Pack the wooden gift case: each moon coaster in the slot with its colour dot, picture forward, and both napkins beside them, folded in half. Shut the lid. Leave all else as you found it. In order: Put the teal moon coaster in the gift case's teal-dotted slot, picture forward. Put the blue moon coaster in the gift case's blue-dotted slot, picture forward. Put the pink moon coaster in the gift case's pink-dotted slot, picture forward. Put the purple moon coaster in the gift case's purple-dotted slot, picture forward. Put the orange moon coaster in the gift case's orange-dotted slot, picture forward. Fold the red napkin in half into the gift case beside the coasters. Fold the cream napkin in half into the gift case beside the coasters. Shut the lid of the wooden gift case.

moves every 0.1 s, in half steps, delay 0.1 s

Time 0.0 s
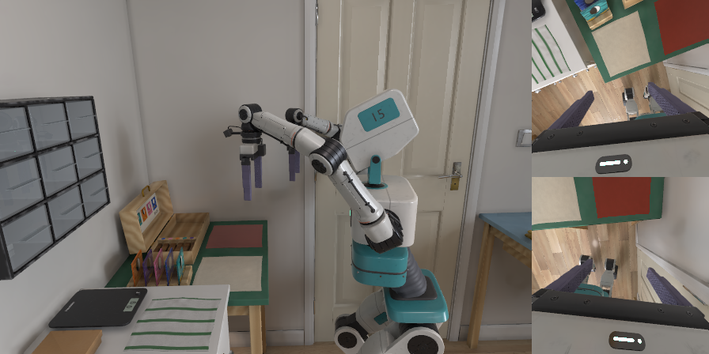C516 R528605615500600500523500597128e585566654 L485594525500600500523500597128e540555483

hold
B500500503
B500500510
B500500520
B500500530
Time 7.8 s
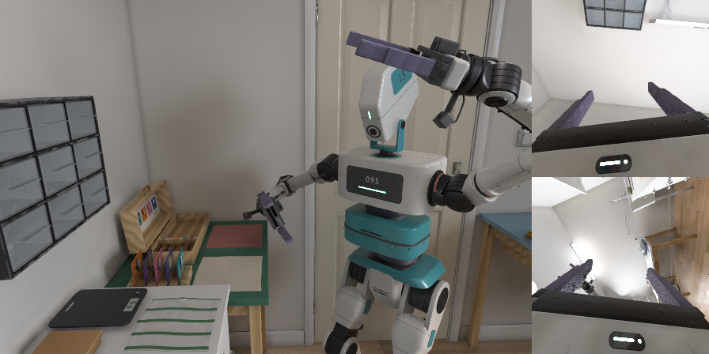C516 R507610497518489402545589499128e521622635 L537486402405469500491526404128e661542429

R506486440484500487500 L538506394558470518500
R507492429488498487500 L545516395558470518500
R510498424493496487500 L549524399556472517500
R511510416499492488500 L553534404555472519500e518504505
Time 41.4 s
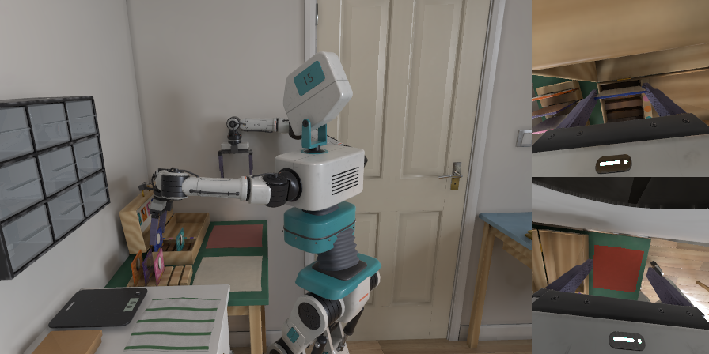C516 R460615651500600500600500497128e535555641 L381655573479598499500501600108e425579505

hold
hold
hold
L500500500500500500510
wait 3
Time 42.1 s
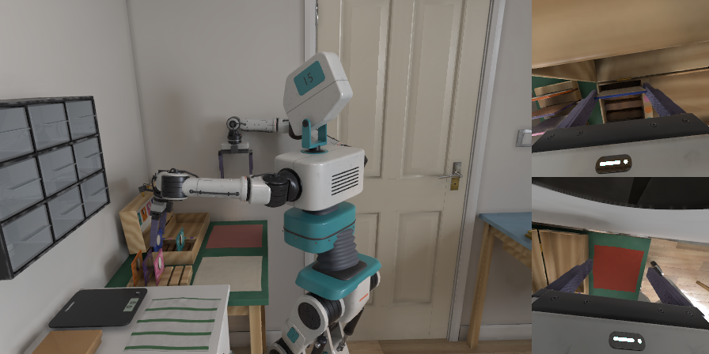C516 R460615651500600500600500497128e535555641 L381657573479598499500501600108e425579505

hold
hold
hold
hold
L500476500500500500510
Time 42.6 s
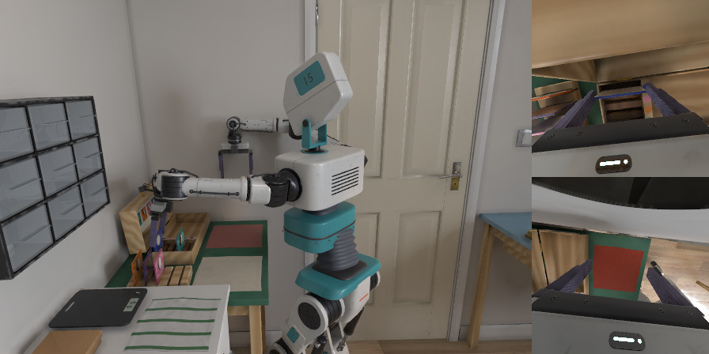C516 R460615651500600500600500497128e535555641 L381657573479598499500501600118e425579505

L501452498
L505434489
L510430471e508474466
L518452438500498500500e513484435
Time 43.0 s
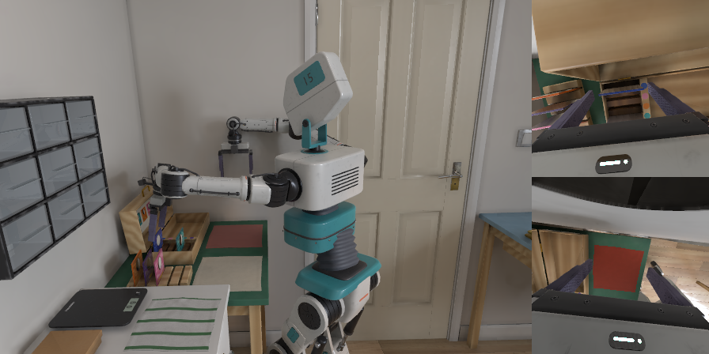C516 R460615651500600500600500497128e535555641 L382648572479598499500501600127e425577503

L529482407500496500500e519502409
L534500394500494500500
L534500394
L534500394499496497500
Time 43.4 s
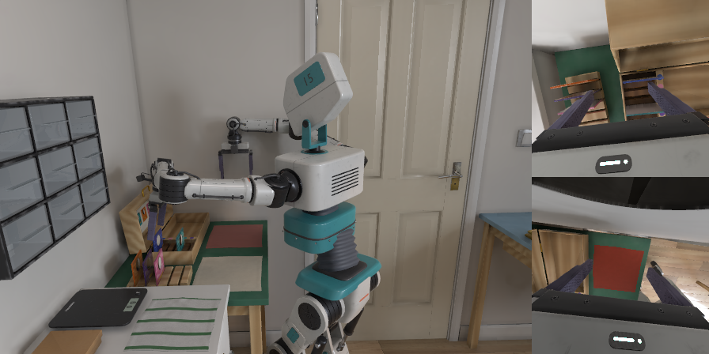C516 R460615651500600500600500497128e535555641 L387641554478598499498500600128e430576485

L534502394499496497500
L530502401498496499500
L526504414498496499500
L517512444
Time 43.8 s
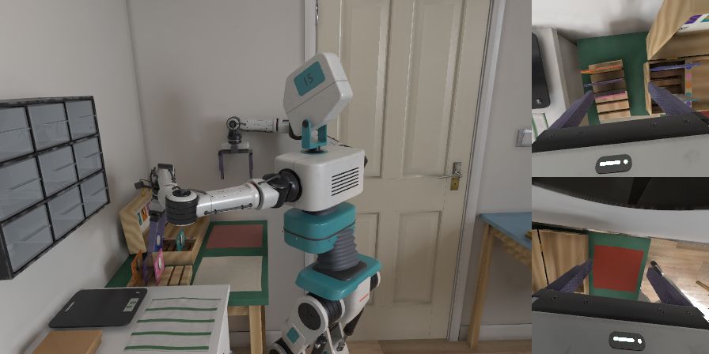C516 R460615651500600500600500497128e535555641 L394642532478598499495500600128e440584465

L508520471
L503516490
hold
L500500500500498500500
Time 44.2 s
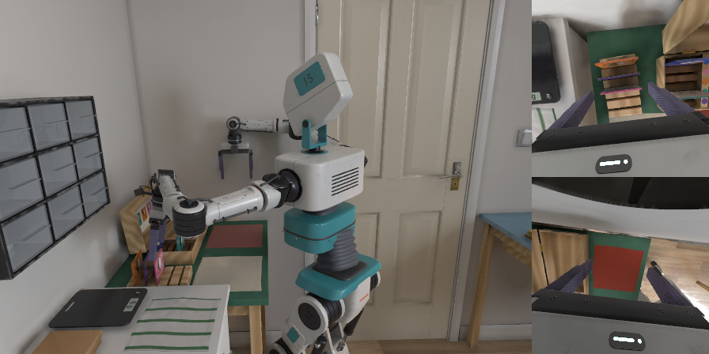C516 R460615651500600500600500497128e535555641 L397644524479598499494500600128e445588458

hold
hold
L502516501
L502530501
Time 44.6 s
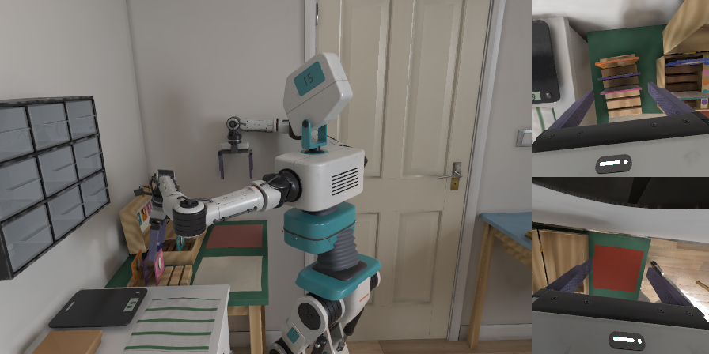C516 R460615651500600500600500497128e535555641 L397644524479598499493500600128e445588458

L500538500501500498500
L500540500
L500538500
L500530500
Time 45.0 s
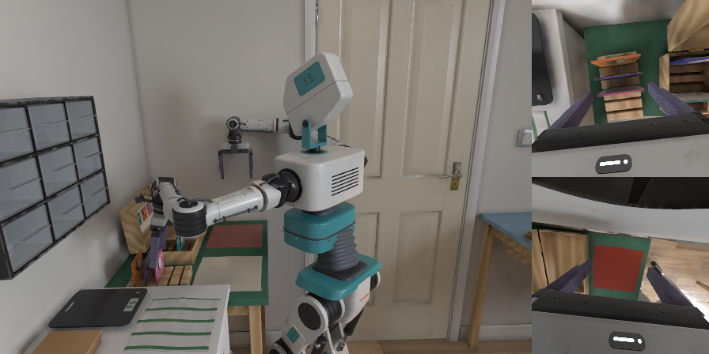C516 R460615651500600500600500497128e535555641 L397652524480598499493500600128e445588458

L500516500
hold
hold
L500500500500500500474
hold
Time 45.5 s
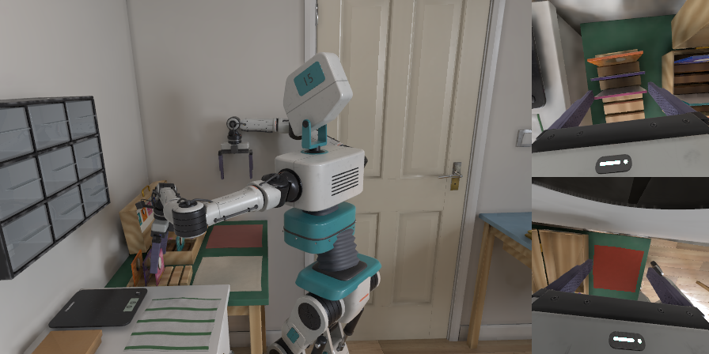C516 R460615651500600500600500497128e535555641 L397656524479598499493500600128e445589458

hold
hold
hold
hold
L500500500500500500493
hold
L500500500500500500504
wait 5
L500478500
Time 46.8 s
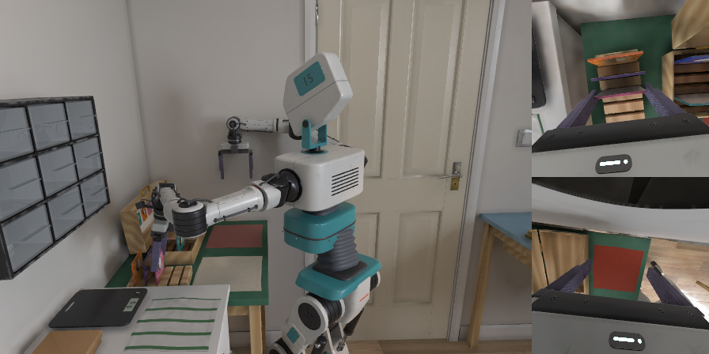C516 R460615651500600500600500497128e535555641 L397656524479598499493500600107e445589458

L500454500
L499428502
L499410502
L501400503
